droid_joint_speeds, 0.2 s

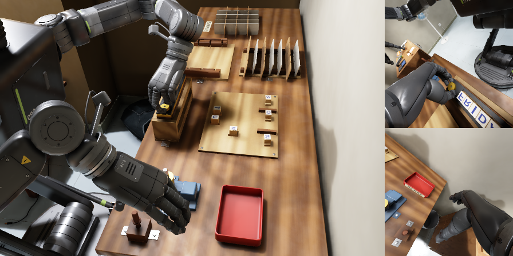R joints 103 66 -68 114 74 -87 46, 504 -296 992, 0 0 -100, 100 0 0, 96, tips 15 -12 123, 21 106 124, 4 106 125, -13 107 122, -28 104 102. L joints 104 44 -86 104 126 -75 -57, 417 99 915, -1 0 -100, 42 91 0, 17, tips 14 -29 124, 24 -62 125, 7 -61 125, -10 -42 56, -22 -41 51. Torso joints 183. Base. Camera 668 -617 1480, -18 73 -66, 98 19 -6

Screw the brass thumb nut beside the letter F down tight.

[0.00, 0.00, 0.00, 0.01, 0.00, 0.00, 0.00, 0.00, 0.000, 0.000, 0.000, 0.000, 0.000, 0.000, 0.000, 0.000, 0.000, 0.000, 0.000, 0.000, 0.000, 0.000, 0.000, -0.02, -0.01, 0.02, -0.02, 0.02, -0.04, -0.13, 0.82, -0.005, 0.043, 0.006, 0.000, -0.024, 0.005, 0.000, -0.019, 0.005, 0.000, 0.000, 0.000, 0.000, 0.000, 0.000, 0.000, 0.000, 0.000, 0.00]
